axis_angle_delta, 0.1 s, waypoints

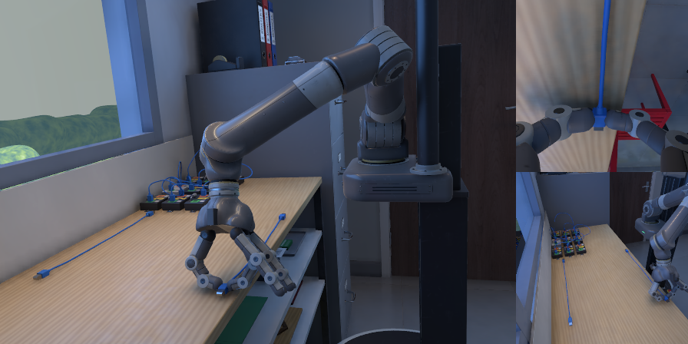R 321 640 7, -7 34 -94, -100 -2 6, 9, tips 0 -20 156, 30 117 163, 0 13 159, -30 115 165. Base. Camera -11 1330 378, 33 -92 -19, -94 -32 -9

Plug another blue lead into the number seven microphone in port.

position: 0.3 -0.9 2.0; rotation: 0.49 0.36 0.79 0.2; gripper: 0.0; thumb: 0.0 1.7 -0.8; index: 0.0 -0.8 0.5; middle: 0.0 -2.7 -1.7; ring: 0.0 -0.8 0.5
base: 0.0 0.0 0.0
